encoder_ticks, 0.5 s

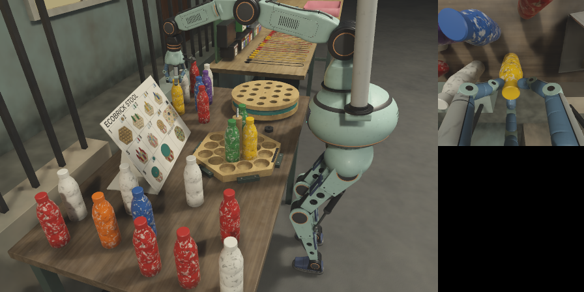R joints 3 64 39 0 67 -62, 704 -37 171, 7 -1 -100, 50 86 3, 27, tips 0 -22 146, 19 11 145, -19 11 145. Torso joints 298. Base. Camera 12 1261 724, 30 -79 -54, -94 -33 -4
2080,2773,2493,2048,2806,1338,27,0,-22,146,19,11,145,-19,11,145,298,0,0,2048

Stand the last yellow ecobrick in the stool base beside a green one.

2080,2761,2505,2048,2806,1338,9,0,-6,139,-1,0,135,0,0,135,298,0,0,2048
